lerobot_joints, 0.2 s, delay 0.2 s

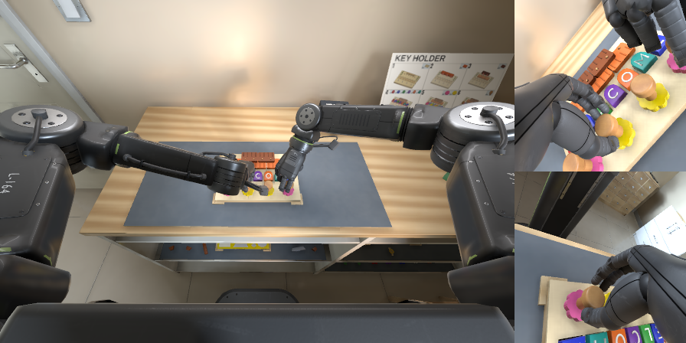R joints 88 31 -110 85 130 -74 -105, 444 -97 69, -1 1 -100, -83 56 1, 29, tips 13 19 105, 20 61 106, 5 61 106, -8 34 55, -18 33 49. L joints 87 30 -112 123 36 -72 96, 444 30 69, 0 0 -100, -98 21 0, 28, tips 12 -19 105, 20 -60 105, 6 -60 105, -8 -33 56, -18 -33 50. Torso joints 729. Base. Head 0 54. Camera 128 0 570, 59 0 -81, 0 -100 0
{"right_j1.pos": 88.4, "right_j2.pos": 31.2, "right_j3.pos": -110.2, "right_j4.pos": 85.2, "right_j5.pos": 129.6, "right_j6.pos": -74.2, "right_j7.pos": -104.9, "right_grip.pos": 37, "right_thumb_x.pos": 12.5, "right_thumb_y.pos": 18.5, "right_thumb_z.pos": 104.8, "right_index_x.pos": 20.0, "right_index_y.pos": 60.5, "right_index_z.pos": 105.6, "right_middle_x.pos": 5.3, "right_middle_y.pos": 60.6, "right_middle_z.pos": 105.6, "right_ring_x.pos": -8.4, "right_ring_y.pos": 34.0, "right_ring_z.pos": 54.8, "right_little_x.pos": -18.0, "right_little_y.pos": 33.1, "right_little_z.pos": 48.5, "left_j1.pos": 86.9, "left_j2.pos": 29.7, "left_j3.pos": -111.7, "left_j4.pos": 122.5, "left_j5.pos": 35.8, "left_j6.pos": -72.1, "left_j7.pos": 96.1, "left_grip.pos": 35, "left_thumb_x.pos": 12.4, "left_thumb_y.pos": -18.8, "left_thumb_z.pos": 104.6, "left_index_x.pos": 20.1, "left_index_y.pos": -60.0, "left_index_z.pos": 105.2, "left_middle_x.pos": 5.6, "left_middle_y.pos": -59.8, "left_middle_z.pos": 105.4, "left_ring_x.pos": -8.4, "left_ring_y.pos": -33.5, "left_ring_z.pos": 55.5, "left_little_x.pos": -18.0, "left_little_y.pos": -33.2, "left_little_z.pos": 49.7, "t1.pos": 729.4, "forward.pos": 0.0, "left.pos": 0.0, "turn_left.pos": 0.0, "pan.pos": 0.1, "tilt.pos": 53.9}

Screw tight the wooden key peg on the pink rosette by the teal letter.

{"right_j1.pos": 89.2, "right_j2.pos": 29.5, "right_j3.pos": -111.3, "right_j4.pos": 84.1, "right_j5.pos": 129.6, "right_j6.pos": -76.2, "right_j7.pos": -107.6, "right_grip.pos": 37, "right_thumb_x.pos": 12.4, "right_thumb_y.pos": 18.7, "right_thumb_z.pos": 104.8, "right_index_x.pos": 20.1, "right_index_y.pos": 59.7, "right_index_z.pos": 105.6, "right_middle_x.pos": 5.4, "right_middle_y.pos": 60.5, "right_middle_z.pos": 105.5, "right_ring_x.pos": -8.4, "right_ring_y.pos": 34.0, "right_ring_z.pos": 55.8, "right_little_x.pos": -17.9, "right_little_y.pos": 33.0, "right_little_z.pos": 49.2, "left_j1.pos": 86.8, "left_j2.pos": 28.1, "left_j3.pos": -111.8, "left_j4.pos": 122.4, "left_j5.pos": 35.7, "left_j6.pos": -75.8, "left_j7.pos": 100.0, "left_grip.pos": 35, "left_thumb_x.pos": 12.3, "left_thumb_y.pos": -19.0, "left_thumb_z.pos": 104.6, "left_index_x.pos": 20.2, "left_index_y.pos": -59.6, "left_index_z.pos": 105.3, "left_middle_x.pos": 5.8, "left_middle_y.pos": -59.4, "left_middle_z.pos": 105.5, "left_ring_x.pos": -8.5, "left_ring_y.pos": -33.5, "left_ring_z.pos": 55.5, "left_little_x.pos": -17.9, "left_little_y.pos": -33.3, "left_little_z.pos": 50.1, "t1.pos": 729.2, "forward.pos": 0.0, "left.pos": 0.0, "turn_left.pos": 0.0, "pan.pos": 0.1, "tilt.pos": 53.9}
